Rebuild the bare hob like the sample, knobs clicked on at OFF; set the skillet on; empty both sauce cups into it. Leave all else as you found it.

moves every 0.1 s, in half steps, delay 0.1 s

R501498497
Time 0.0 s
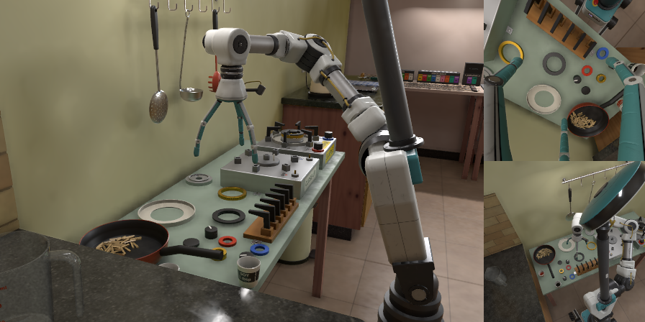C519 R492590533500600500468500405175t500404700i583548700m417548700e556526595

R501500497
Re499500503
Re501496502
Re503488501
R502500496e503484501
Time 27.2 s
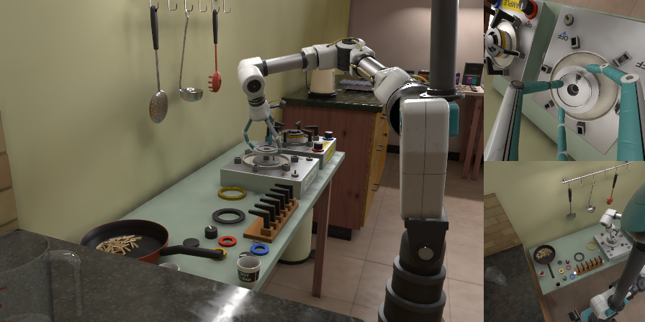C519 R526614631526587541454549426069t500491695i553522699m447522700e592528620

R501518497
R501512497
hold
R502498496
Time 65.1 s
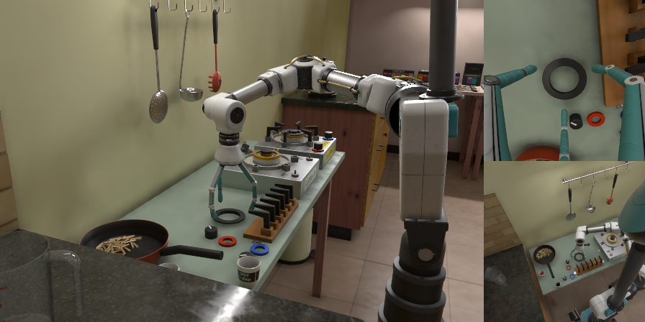C519 R490638544500600500540500408122t500432699i558533700m441534699e553542603

hold
R502508499502500499500t500505500i496498500m505497500
R502520499
R502530499t500505500i496497500m505497500
R501530497t500508500i490494500m511494500
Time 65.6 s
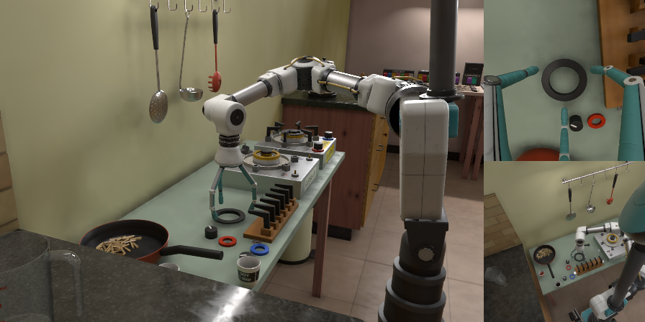C519 R490640544500600500540500408113t500437699i554532700m446531699e553543603

R501522497t500502500i499499500m501500500
Rt500499500
R502502499m495503500
Rm498501500
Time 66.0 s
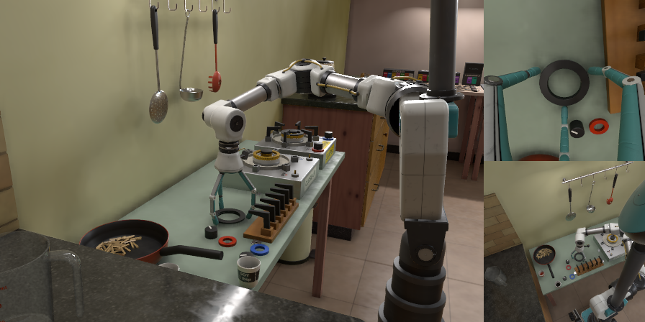C519 R490643544500600500540500408107t500440699i552530700m448530699e552545603

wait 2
Rt500506500i495497500m505497500
Rt500502500i499500500m502499500
Rt500506500i492496500m508495500
Rt500502500i498499500m502498500
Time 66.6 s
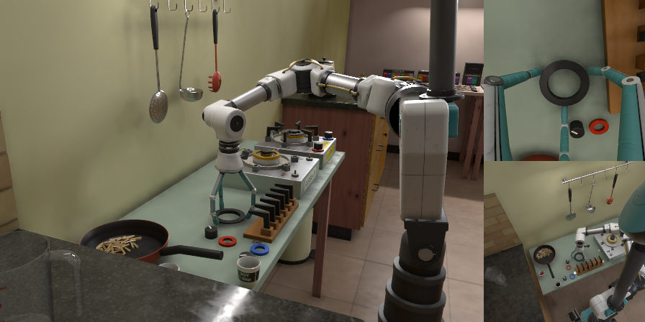C519 R490643544500600500540500408100t500444699i549528700m451529699e552545603

Rt500505500i496497500m501499500
Rt500506500i492495500m508495500
Rt500514499i482490499m519489499
Rt500521497i473484496m528484496
Rt500521498
Ri473484496
R501494497
R501490497t500519498
R504476502501502502500
